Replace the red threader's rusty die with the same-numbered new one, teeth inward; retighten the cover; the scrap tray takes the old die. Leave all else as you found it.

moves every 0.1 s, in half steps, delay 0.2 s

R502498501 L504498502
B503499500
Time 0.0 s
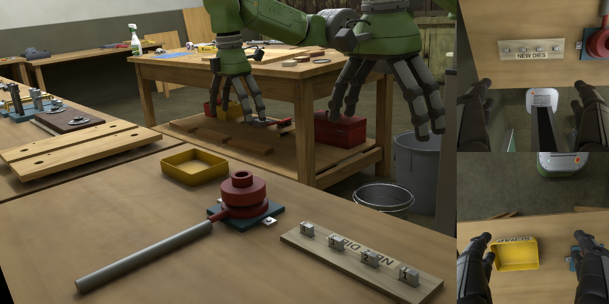C520 R500563488500600500557500418126t518426647i518574647m482574647r482426647e567524519 L553547396500600500443500582126t518574647i518426647m482426647r482574647e617511430

B510496500
B520491499
B530487499
B538484499
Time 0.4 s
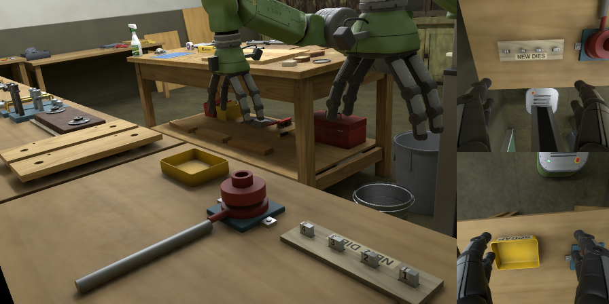C520 R498562488500600500557500418126t518426647i518574647m482574647r482426647e565524519 L551546395499600500443500582126t518574647i518426647m482426647r482574647e615511430

B544482499
B547480498
L504498502 B547480498
R507496503 B544481499
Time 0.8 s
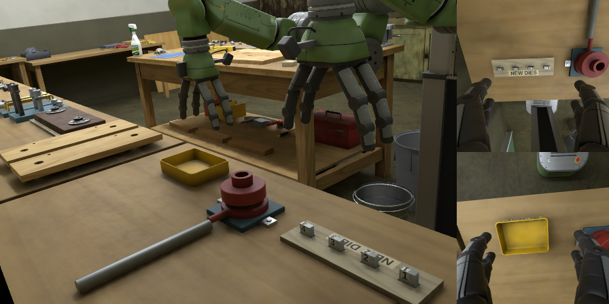C520 R479563484500600500557500418126t518426647i518574647m482574647r482426647e549524515 L532547392500600500443500582126t518574647i518426647m482426647r482574647e598511426

B540484499
B534486499
B525489499
B515493500
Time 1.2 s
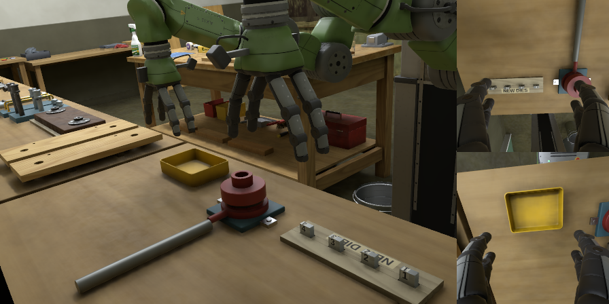C520 R459563481500600500556500417126t518426647i518574647m482574647r482426647e529524512 L511547388500600500444500583126t518574647i518426647m482426647r482574647e578511423

B506498500
hold
hold
hold
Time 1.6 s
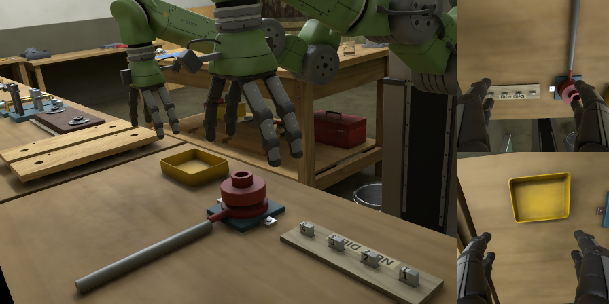C520 R453563480500600500556500417126t518426647i518574647m482574647r482426647e521524511 L505547387500600500444500583126t518574647i518426647m482426647r482574647e570511421

hold
hold
hold
hold
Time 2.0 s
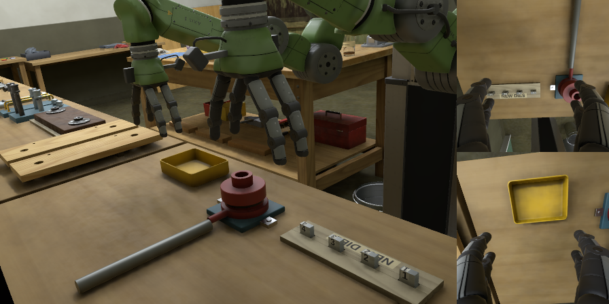C520 R454563480500600500556500417126t518426647i518574647m482574647r482426647e521524510 L506547387500600500444500583126t518574647i518426647m482426647r482574647e570511421

hold
hold
hold
hold
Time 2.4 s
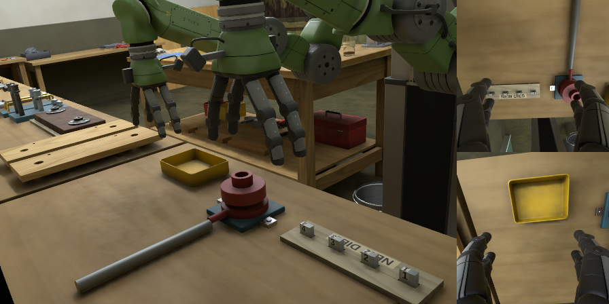C520 R453563480500600500556500417126t518426647i518574647m482574647r482426647e521524510 L506547387500600500444500583126t518574647i518426647m482426647r482574647e570511421

Re499498497 Le496500498
R502500501e499496497 L502500501e498500499
Re498496499
hold
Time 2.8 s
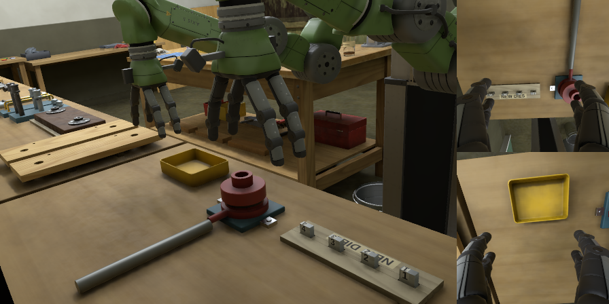C520 R453563480500600500556500417126t518426647i518574647m482574647r482426647e521524510 L505547387500600500444500583126t518574647i518426647m482426647r482574647e570511421

hold
hold
hold
hold
hold
